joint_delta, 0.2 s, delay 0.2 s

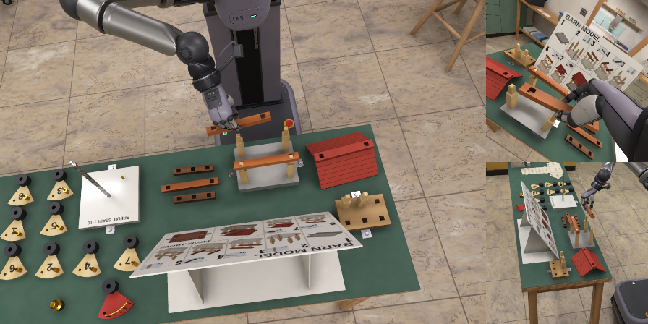R joints 134 53 59 122 84 51 -100, 482 -59 181, 0 34 -94, 100 -1 0, 5, tips 11 27 104, 14 51 105, 6 38 52, -8 36 47. Torso joints 679. Base. Camera 966 -33 958, -44 -3 -90, 11 99 -9

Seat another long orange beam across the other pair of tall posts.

R459386502483427475639495t508535481i506468481m500500500r500500500 B500500500
